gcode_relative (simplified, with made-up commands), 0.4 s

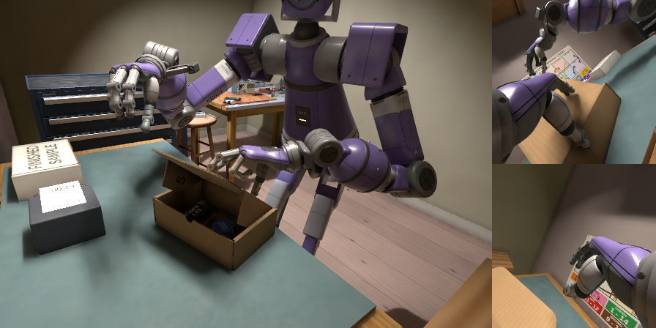R 609 -55 277, 47 45 -76, 74 27 62, 47, tips 15 16 124, 24 77 125, 6 78 125, -10 41 65. L 438 26 106, 49 -37 -79, -46 66 -59, 96, tips 15 12 123, 23 -104 125, 6 -106 125, -10 -40 66. Base. Camera 893 386 419, -75 -53 -41, -59 80 5

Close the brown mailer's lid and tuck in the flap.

T1 G91 G1 X6.2 Y89.2 Z-15.6 A0.5 B-1.8 C-3.0 S46.9
T2 G91 G1 X-0.3 Y-0.1 Z0.3
